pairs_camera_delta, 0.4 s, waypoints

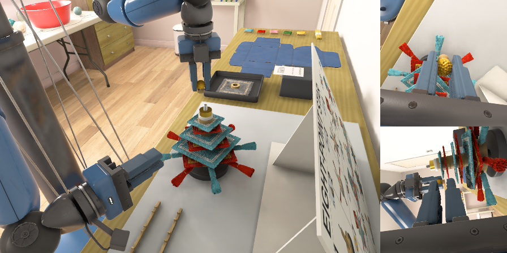R -69 64 484, 72 -45 53, 6 80 59, 12. L 27 -109 648, 6 80 59, 99 -11 5, 21. Base. Camera 473, -6 -80 -59

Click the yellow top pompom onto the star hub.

R: position x=+0 y=+1 z=+0 | L: position x=+4 y=+19 z=-102 rotation rx=+0.0 ry=+0.0 rz=+0.2 grip=-21 | base forward=+0 left=+0 turn_left=+0.0
